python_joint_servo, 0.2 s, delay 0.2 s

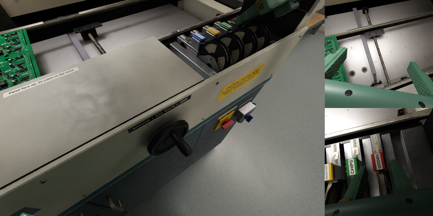R joints 101 28 -58 72 -130 92 -33, 726 -132 981, 44 43 -79, 71 -71 1, 42. L joints -12 133 61 90 -114 105 18, 590 341 1184, 56 17 -81, 29 -96 0, 110. Torso joints 171. Camera 218 14 1192, 58 11 -81, 19 -98 0
right.servo_j([1.756, 0.489, -1.016, 1.264, -2.267, 1.613, -0.576])
right.gripper.move(0.042)
left.servo_j([-0.211, 2.317, 1.062, 1.568, -1.983, 1.836, 0.311])
left.gripper.move(0.110)
torso.move(0.171)

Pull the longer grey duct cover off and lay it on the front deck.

right.servo_j([1.833, 0.575, -1.011, 1.348, -2.228, 1.716, -0.586])
